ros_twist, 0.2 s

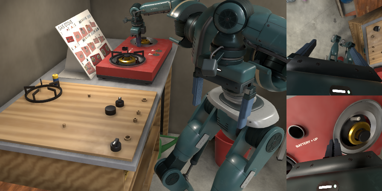R 12 -721 90, -14 -14 -98, -73 -65 20, 3. L 315 272 269, 0 0 -100, 22 -98 0, 110. Base. Camera 699 643 586, -41 -78 -48, -89 46 0

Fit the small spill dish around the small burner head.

right_twist: {linear: {x: -0.002, y: 0.000, z: -0.003}, angular: {x: 0.00, y: 0.00, z: 0.00}}
right_gripper: {position: 0.014}
left_twist: {linear: {x: 0.000, y: 0.000, z: 0.000}, angular: {x: 0.00, y: 0.00, z: 0.00}}
left_gripper: {position: 0.110}
cmd_vel: {linear: {x: 0.000, y: 0.000}, angular: {z: 0.00}}
